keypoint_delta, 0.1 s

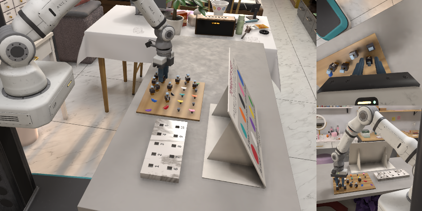R 33 663 1181, 0 100 0, 53 0 85, 31. Base. Camera 699, 1 57 82, 100 -1 0

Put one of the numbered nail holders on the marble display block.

R500500500510500515491500485 B500500500
